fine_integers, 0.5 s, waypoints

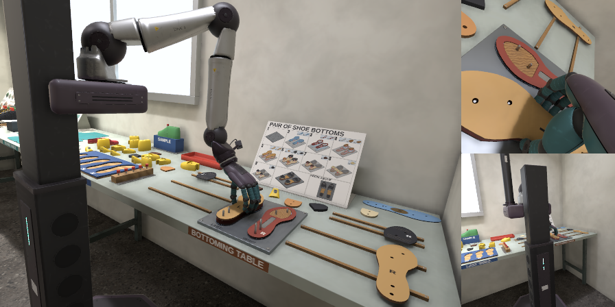R 319 -347 36, 3 1 -100, 8 -100 0, 51, tips 15 12 124, 21 80 125, 4 76 126, -12 75 122, -28 74 109. Base. Camera -324 -771 378, 77 59 -23, 62 -78 7
31878,-34718,3619,-31340,-1226,-477,5125,1536,1172,12441,2084,7976,12521,358,7620,12555,-1199,7516,12153,-2772,7435,10940,0,0,0

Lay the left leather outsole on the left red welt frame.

31858,-34643,2623,-31340,-1242,-394,3669,1537,2594,12315,2083,7258,12441,370,7218,12487,-1181,7372,12133,-2764,7420,10940,-2,4,0
